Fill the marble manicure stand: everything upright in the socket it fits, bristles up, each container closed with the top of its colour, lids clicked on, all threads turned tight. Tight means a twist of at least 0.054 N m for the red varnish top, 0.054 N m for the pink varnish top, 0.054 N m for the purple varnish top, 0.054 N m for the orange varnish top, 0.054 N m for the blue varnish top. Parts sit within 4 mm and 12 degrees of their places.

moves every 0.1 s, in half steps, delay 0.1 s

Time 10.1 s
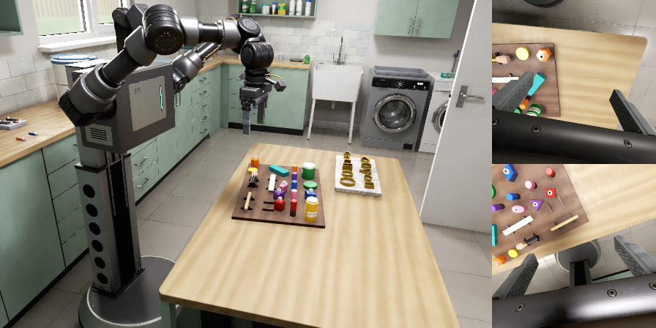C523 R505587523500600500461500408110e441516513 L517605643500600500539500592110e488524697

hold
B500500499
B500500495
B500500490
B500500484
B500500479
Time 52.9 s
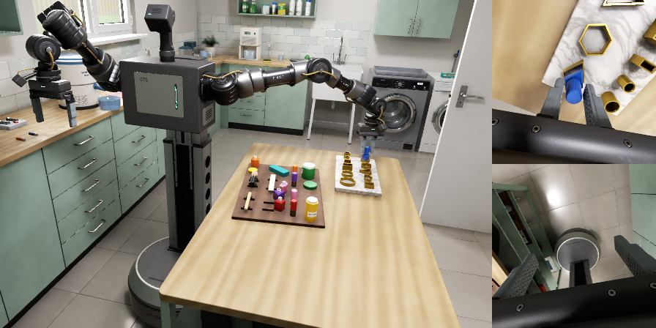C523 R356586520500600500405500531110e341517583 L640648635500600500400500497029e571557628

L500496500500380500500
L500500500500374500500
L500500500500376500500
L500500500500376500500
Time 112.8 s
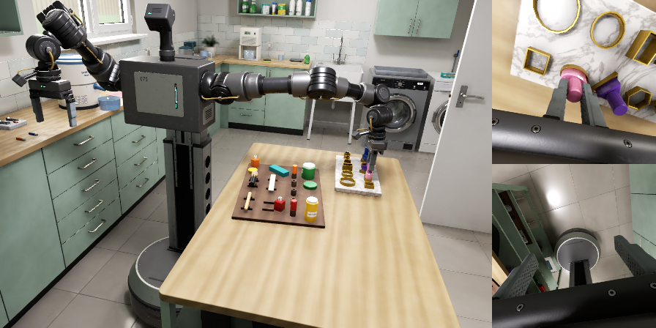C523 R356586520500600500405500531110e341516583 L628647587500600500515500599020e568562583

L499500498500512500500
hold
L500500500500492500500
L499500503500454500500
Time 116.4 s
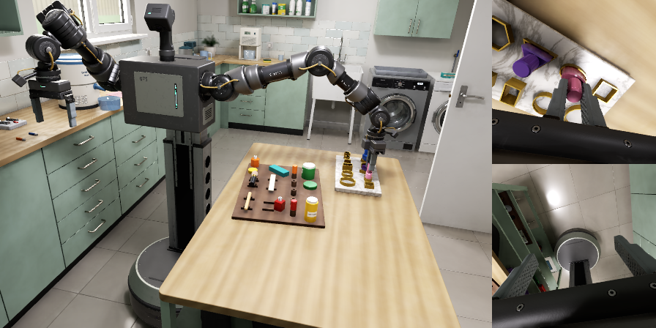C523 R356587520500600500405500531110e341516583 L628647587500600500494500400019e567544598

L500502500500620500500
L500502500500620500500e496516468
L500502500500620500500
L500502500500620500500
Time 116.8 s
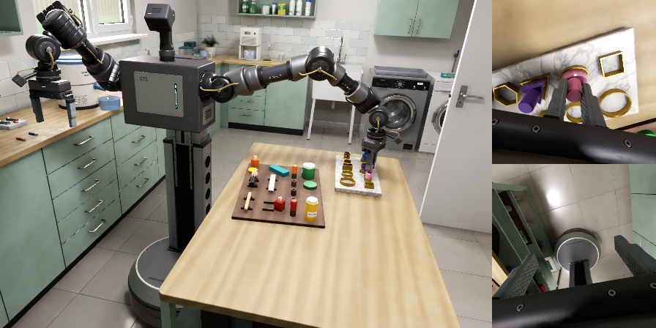C523 R356587520500600500405500531110e341517583 L628647587500600500423500436019e566546593

L500502500500622500500
L500502500500622500500
L500502500500622500500
L500502500500620500500
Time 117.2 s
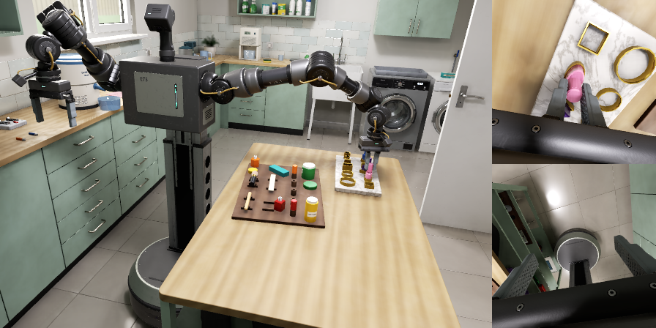C523 R356586520500600500405500531110e341517583 L628647587500600500401500514019e566550588

L500502500500620500500
L499502498500620500500
L499502498500622500500
L499502498500620500500
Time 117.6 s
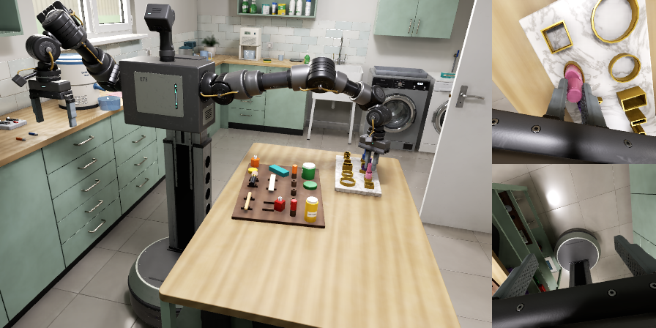C523 R356586520500600500405500531110e341517583 L628647587500600500443500582020e567555585

L500502500500618500500
L500502500500598500500
L500502500500574500500
L500502500500540500500
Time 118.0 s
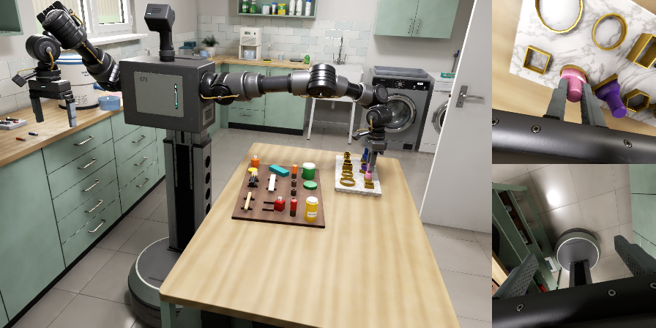C523 R356587520500600500405500531110e341517583 L628647587500600500513500599019e567560583

L500500500500516500500
hold
hold
L499500498500498500509
hold
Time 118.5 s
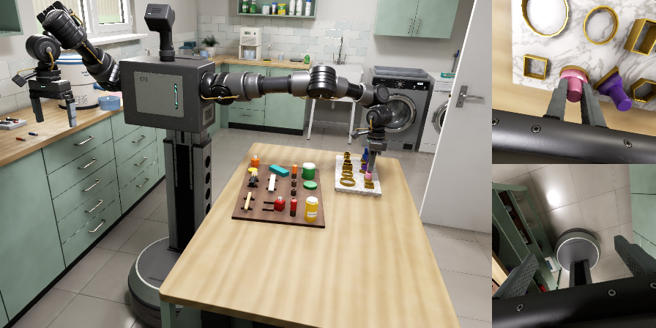C523 R356587520500600500405500531110e341517583 L628647587500600500525500597019e567561583

hold
hold
L500500500500492500500
L501500502500454500500
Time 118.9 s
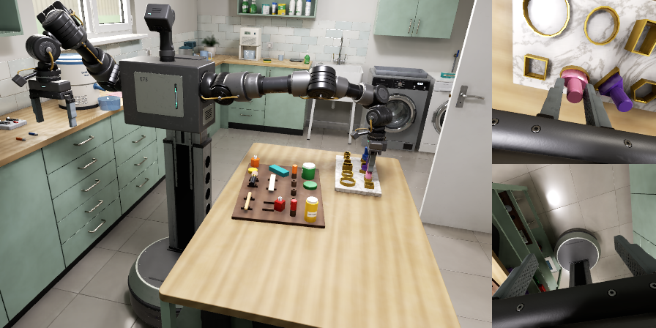C523 R356587520500600500405500531110e341517583 L628648587500600500524500597028e567561583

L501498502500412500500
L499498503500384500500
L498498501500380500500
L498498501500380500500
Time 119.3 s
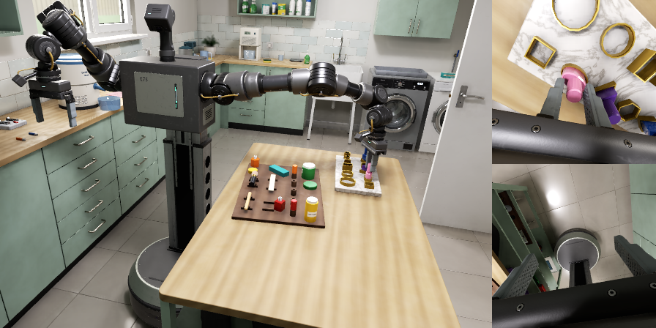C523 R356586520500600500405500531110e341517583 L628647587500600500475500597028e567558584

L500498500500378500500
L500500500500378500500
L500500500500380500500
L500498500500380500500
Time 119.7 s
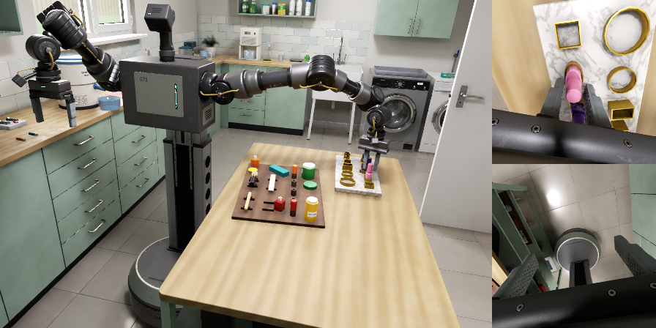C523 R356587520500600500405500531110e341517583 L628648587500600500412500548028e567552586

L500498500500378500500
L500498500502380499500
L501500502502378499500
L500500500500380500500
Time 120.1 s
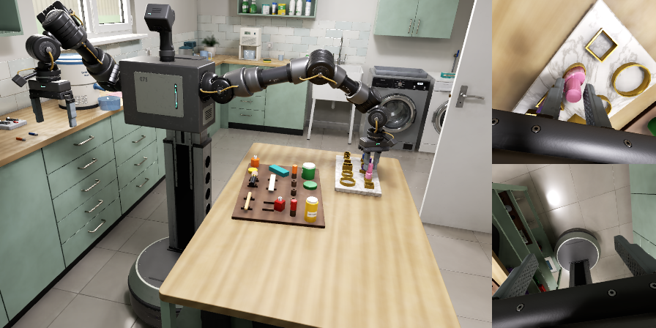C523 R356587520500600500405500531110e341517583 L628647587500600500405500468028e566548590

L498500501500380500500
L500498500500380500500
L500498500502378499500
L500500500500380500500
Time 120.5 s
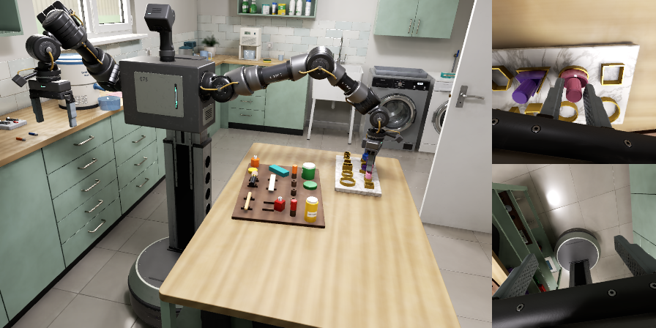C523 R356587520500600500405500531110e341517583 L628647587500600500460500408028e567545595

L500498500500380500500e502498517
L498500501500380500500
L498500501502384499500
L499500498500402500500
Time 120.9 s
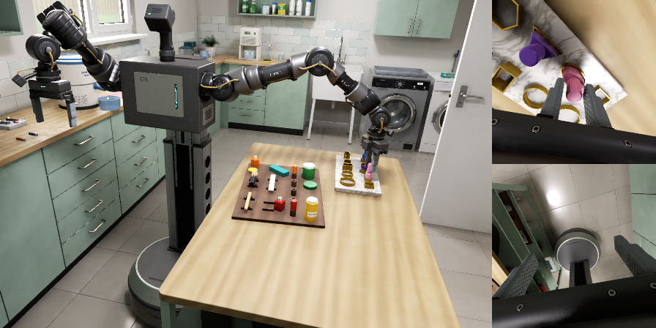C523 R356587520500600500405500531110e341517583 L628647587500600500540500408028e567545600

L500498500500426500488
L500498500500460500500
hold
L500500500
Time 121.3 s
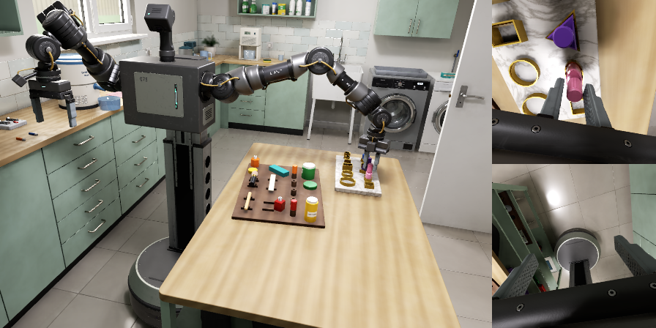C523 R356586520500600500405500531110e341517583 L628647587500600500581500441028e568545603

L500500500500500500500
hold
L500500500500508500500
L500502500500546500500
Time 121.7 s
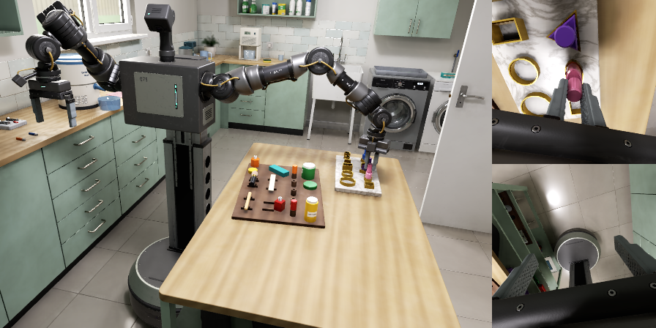C523 R356587520500600500405500531110e341517583 L628647587500600500581500442019e568545603

L500502500500588500500
L500502500500614500500
L500502500500622500500
L500502500500622500500
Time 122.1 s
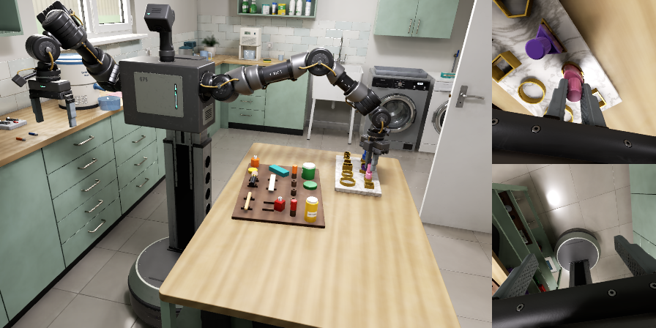C523 R356587520500600500405500531110e341517583 L628647587500600500535500406019e568545600

L500502500500622500500
L500502500500622500500
L500502500499622498500
L500502500499620498500
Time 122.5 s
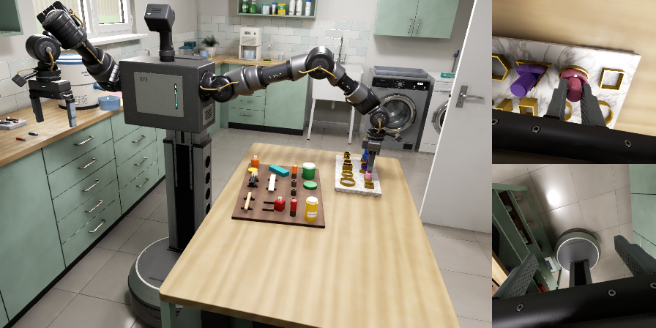C523 R356587520500600500405500531110e341517583 L628647587500600500454500411019e567545595

L500502500500620500500
L500502500500622500500
L500502500500622500500
L500502500500622500500
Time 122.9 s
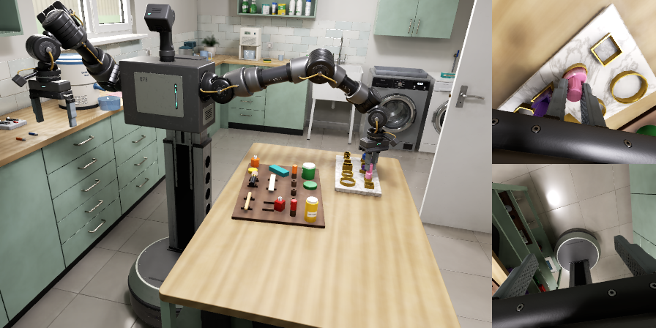C523 R356587520500600500405500531110e341517583 L628648587500600500404500473019e566548590

L500502500500620500500
L499502498500620500500
L499502498500622500500
L499500498501622502507
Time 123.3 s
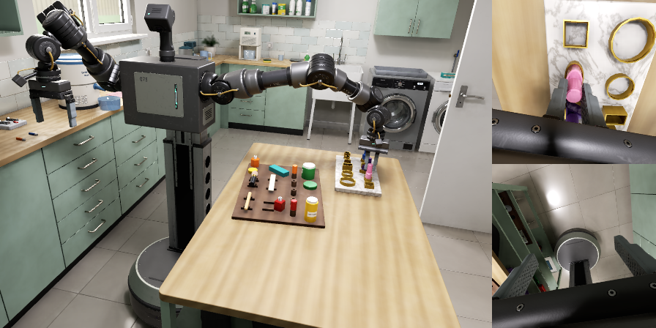C523 R356586520500600500405500531110e341517583 L628648587500600500415501552019e566552586

L500500500500622500500
L502500499500622500500
L500500500500618500500
L500500500500598500500
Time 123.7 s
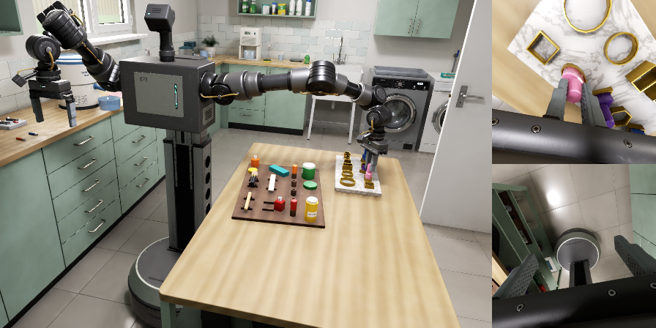C523 R356586520500600500405500531110e341517583 L628648587500600500481500598020e567557584

L500500500500572500500
L500500500500540500500
L500500500500518500500
hold
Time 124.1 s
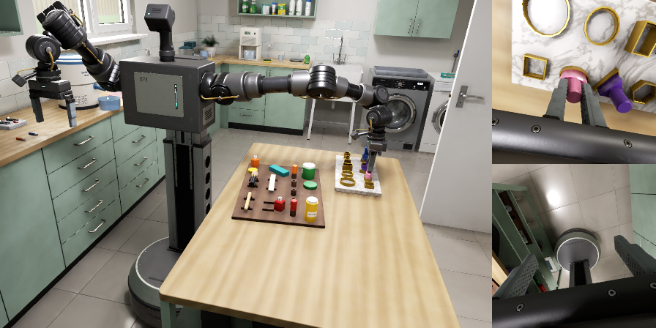C523 R356587520500600500405500531110e341517583 L628648587500600500524500597020e567561583

hold
L500500500500500500513
hold
hold
hold
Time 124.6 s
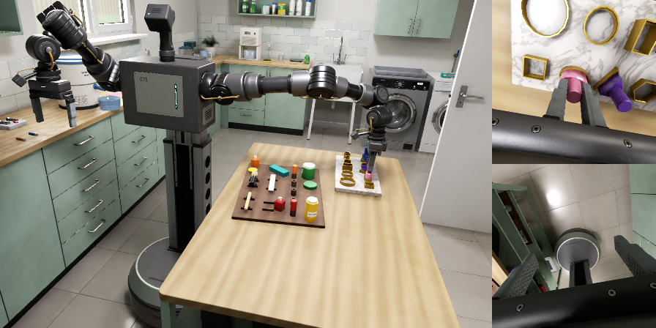C523 R356587520500600500405500531110e341517583 L628648587500600500525500597026e567561583

L500500500
hold
L500498500
L500486500
L498472501500498500500
L494452497500494500500
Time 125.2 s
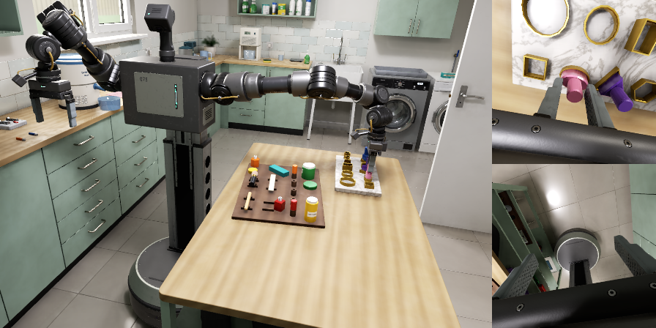C523 R356587520500600500405500531110e341517583 L628647587500600500525500597033e567561583

L484440491500488500507
L460446476500468500500
L432464460500446500500
L409484443500426500500
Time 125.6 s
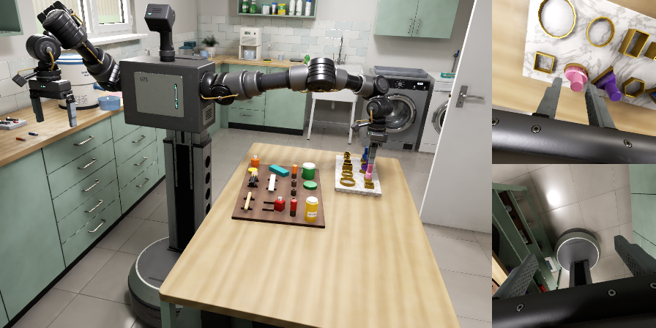C523 R356586520500600500405500531110e341517583 L625637585500600500515500599040e564553579

L396494436500418500500
L391498434500414500500
L390498437501412502500
L393498438499412503500
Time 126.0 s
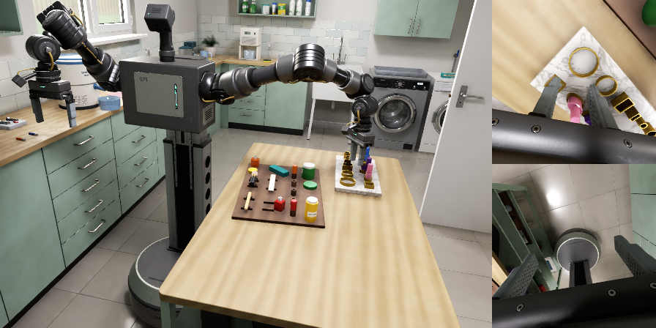C523 R356587520500600500405500531110e341517583 L606636573501600500462501593040e549540561

L393500438498412501500
L394500435500414500500
L393498433501412502500
L394498435501414502500e419462469
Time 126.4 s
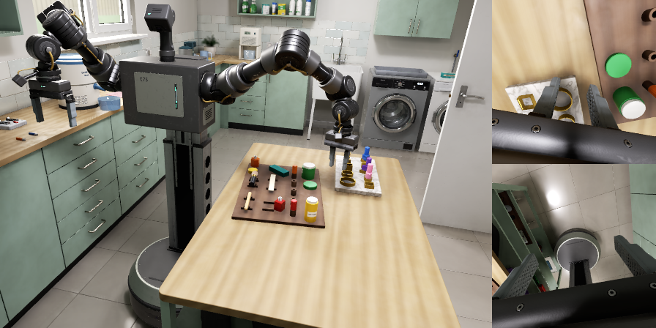C523 R356586520500600500405500531110e341517583 L585636561501600500417501555040e532530552

L396500439500414500500e432452492
L406500444500422500500e469430540
L416498450498430501500e504424573
L419500453498434501500e520444569
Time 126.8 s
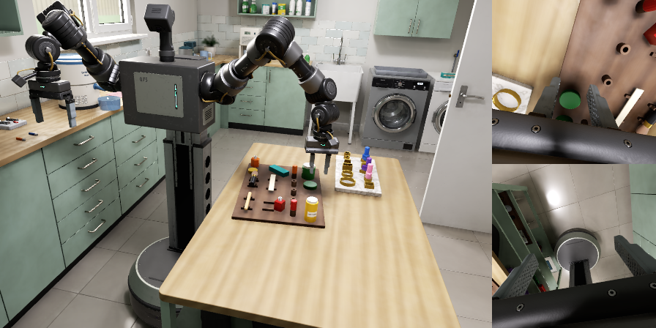C523 R356587519500600500405500531110e341517583 L564636548501600500400501501040e520519551

L412512448500426500500e523472547
L403526439503418501500e534498529
L396542436503416501500e550526512
L403548439500420500500e553546496
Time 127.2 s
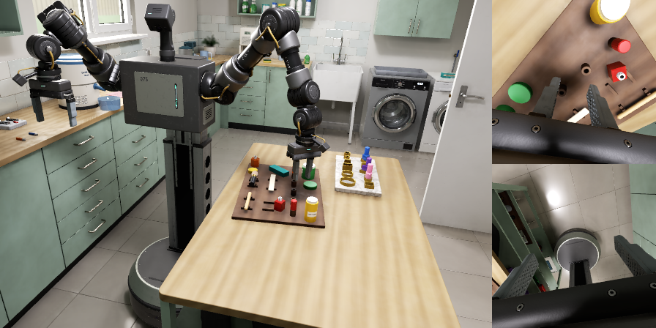C523 R356586520500600500405500531110e341517583 L547638538500600500412500453040e525512562

L425542454499438498500e543548488
L452530471500458500500e527540487
L476514486500480500500e514522492
hold
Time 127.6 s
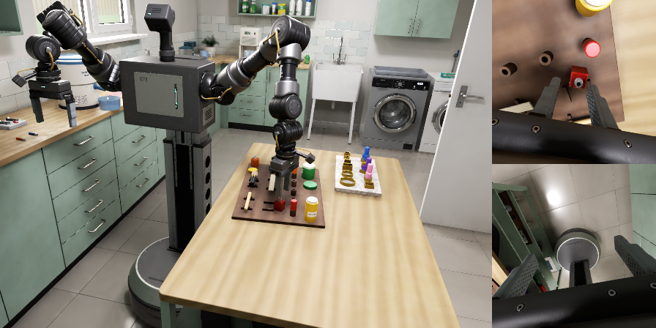C523 R356587520500600500405500531110e341517583 L532646529500600500440500420040e533521560

L497498499
hold
hold
L500504500
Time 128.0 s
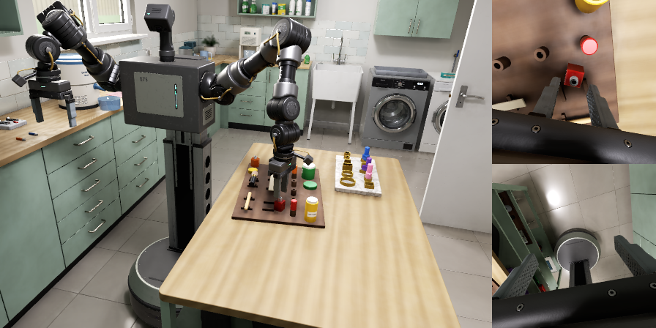C523 R356587520500600500405500531110e341517583 L531647528500600500442500418040e534522560

L500510500e514512501
L500522500500498500500e528528501
L500534500e529536495
L501540502
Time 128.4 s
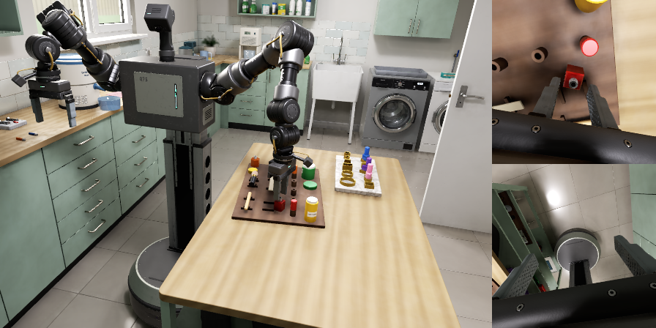C523 R356587520500600500405500531110e341517583 L531648528500600500442500418040e536524560

L501538502
L500526500
L499514498
L500506500
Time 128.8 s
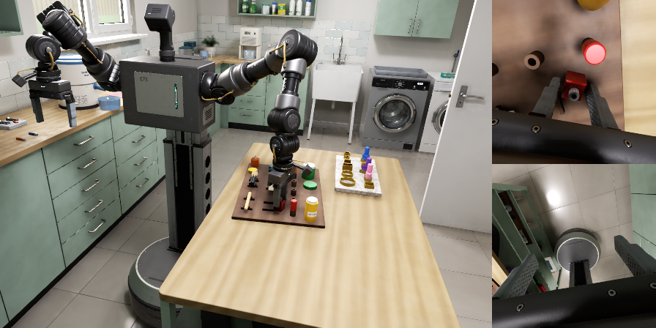C523 R356587520500600500405500531110e341517583 L531656528500600500443500418040e539530557

hold
hold
L498500501500500500460
L498500501
hold
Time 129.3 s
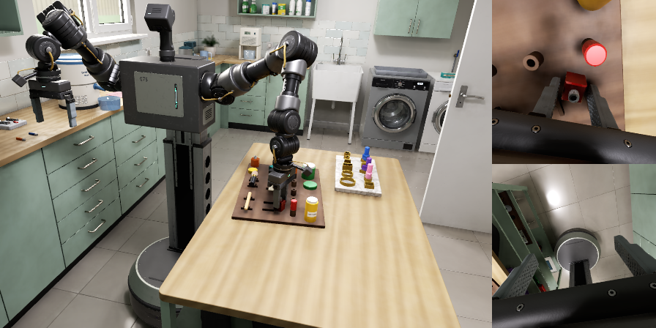C523 R356587520500600500405500531110e341517583 L531657528500600500443500418040e539531557

hold
hold
hold
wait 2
L501488502
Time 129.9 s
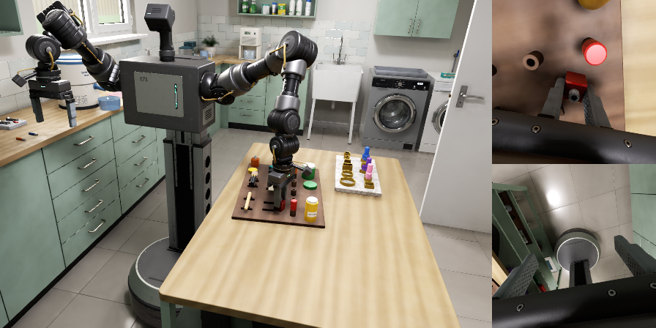C523 R356587520500600500405500531110e341517583 L531657528500600500443500418027e539531557

L506474503
L522452511500498500500
L544440522500496500500
L575446537500492500500e520458566
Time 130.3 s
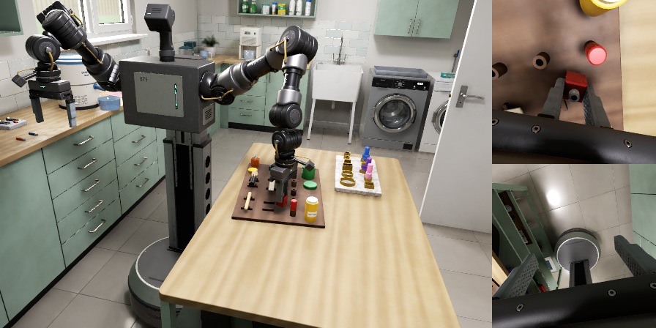C523 R356587520500600500405500531110e341517583 L534650529500600500443500418027e540528560

L599464548500488500500e528474567
L616484553500486500500e534490561
L622496556500486500500e537502555
L622500556502488499500
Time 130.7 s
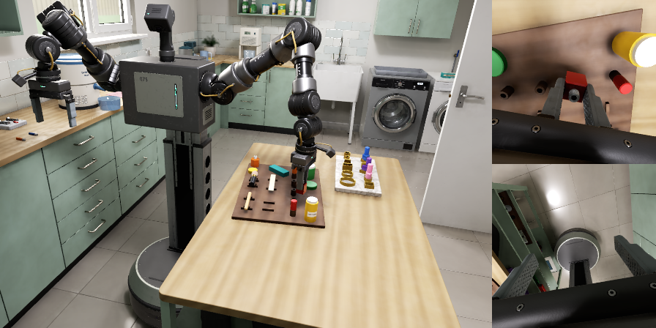C523 R356586520500600500405500531110e341517583 L553644538499600500450500413027e545522573

L620500557502488499500
L620500557499486498500
L621500559499486498500
L623500558499486498500
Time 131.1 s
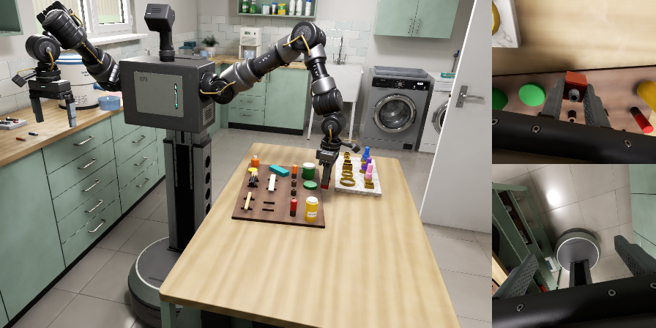C523 R356587520500600500405500531110e341517583 L577644549499600500458499409027e552524583

L623498558502486499500
L622500556502486499500
L622500556502486499500
L618504556499486498500
